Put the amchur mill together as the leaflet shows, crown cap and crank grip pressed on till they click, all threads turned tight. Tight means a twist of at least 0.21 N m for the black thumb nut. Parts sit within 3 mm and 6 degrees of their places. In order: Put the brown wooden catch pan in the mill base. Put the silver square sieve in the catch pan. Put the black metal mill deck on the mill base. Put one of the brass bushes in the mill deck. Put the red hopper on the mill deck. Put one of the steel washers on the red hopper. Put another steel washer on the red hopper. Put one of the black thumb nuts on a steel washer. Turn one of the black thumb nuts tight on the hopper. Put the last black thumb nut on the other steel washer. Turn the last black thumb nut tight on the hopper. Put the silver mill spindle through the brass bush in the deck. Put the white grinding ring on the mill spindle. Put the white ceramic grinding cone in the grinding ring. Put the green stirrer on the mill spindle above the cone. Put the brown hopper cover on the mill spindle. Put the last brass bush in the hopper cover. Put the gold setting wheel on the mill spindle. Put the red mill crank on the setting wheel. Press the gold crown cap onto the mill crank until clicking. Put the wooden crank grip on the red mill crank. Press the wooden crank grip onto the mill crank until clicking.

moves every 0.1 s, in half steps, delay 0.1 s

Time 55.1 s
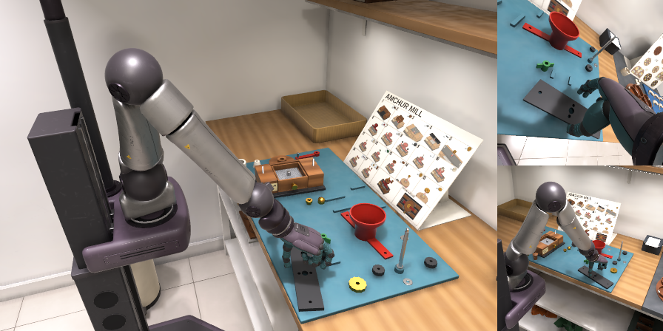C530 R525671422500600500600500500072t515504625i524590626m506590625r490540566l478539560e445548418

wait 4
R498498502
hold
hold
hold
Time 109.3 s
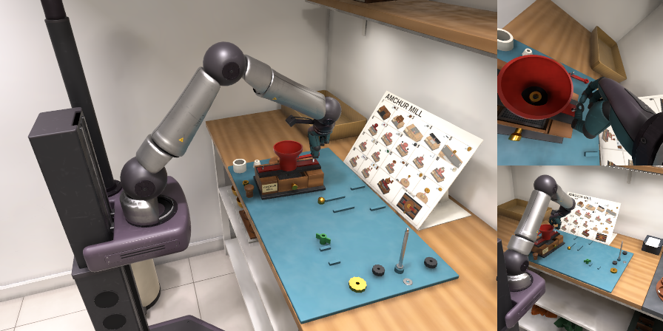C530 R546657530500600500500500600008t518531607i518562608m506545564r490542557l478541552e482559470

R498514498
R498514498
R498512498
R498508498
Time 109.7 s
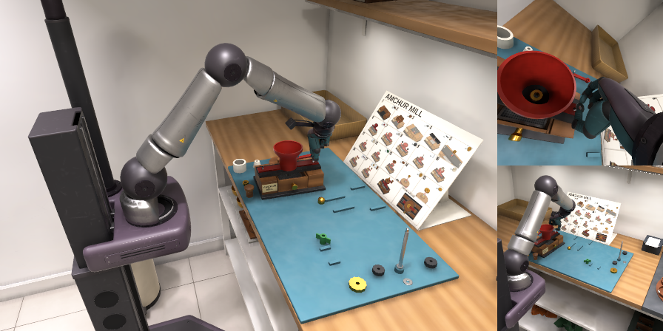C530 R546659530500600500500500600008t517530607i518561608m506545564r490542557l478541552e483560470

R498506498
R498504498
R498504498
R500504498
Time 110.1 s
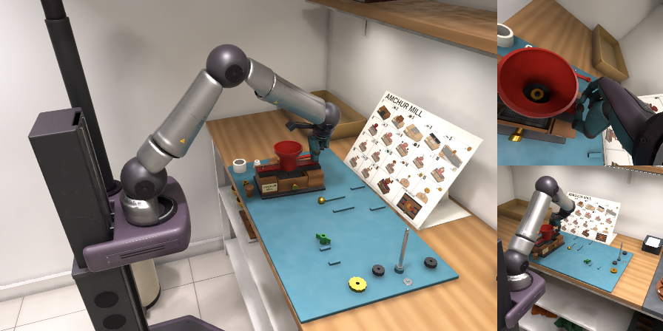C530 R546661530500600500500500600008t517530607i518561608m506545564r490542557l478541552e483560470

R498504498
R500504498
R498502498
hold
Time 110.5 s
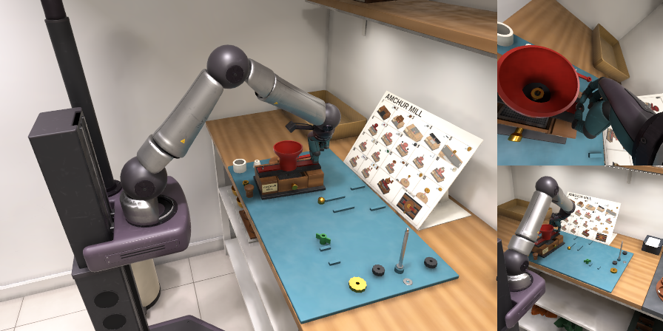C530 R546661530500600500500500600008t517530607i518561608m506545564r490542557l478541552e484561470

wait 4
R498498496
hold
hold
R500506496
R500512496i500496498
